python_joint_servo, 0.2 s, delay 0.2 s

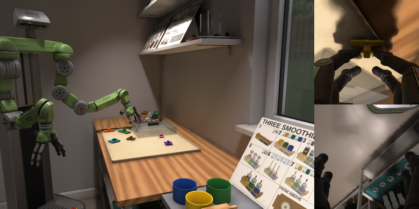R joints 6 -29 57 87 115 153 20, 399 -229 37, 0 0 -100, 0 100 0, 126, tips 18 -74 147, 18 74 147, -18 74 147, -18 -74 147. L joints 47 -14 49 76 151 106 18, 427 539 41, 33 25 -91, -17 97 20, 20, tips 19 18 146, 18 -18 146, -18 -17 146, -18 18 147. Torso joints 646. Base. Camera 1385 -988 480, -45 88 -16, 89 45 -1
right.servo_j([0.099, -0.511, 0.996, 1.517, 2.015, 2.674, 0.346])
right.gripper.move(0.126)
right.move_thumb(0.018, -0.074, 0.147)
right.move_index(0.018, 0.074, 0.147)
right.move_middle(-0.018, 0.074, 0.147)
right.move_ring(-0.018, -0.074, 0.147)
left.servo_j([0.815, -0.242, 0.864, 1.319, 2.631, 1.843, 0.322])
left.gripper.move(0.020)
left.move_thumb(0.019, 0.018, 0.146)
left.move_index(0.018, -0.018, 0.146)
left.move_middle(-0.018, -0.017, 0.146)
left.move_ring(-0.018, 0.018, 0.147)
torso.move(0.646)
base.move(0.000, 0.000, 0.000)

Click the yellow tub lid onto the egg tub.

right.servo_j([0.098, -0.511, 0.998, 1.516, 2.014, 2.676, 0.346])
left.servo_j([0.814, -0.242, 0.860, 1.318, 2.632, 1.838, 0.325])
left.gripper.move(0.011)
left.move_thumb(0.018, 0.012, 0.147)
left.move_index(0.018, -0.014, 0.146)
left.move_middle(-0.018, -0.013, 0.147)
left.move_ring(-0.018, 0.013, 0.147)
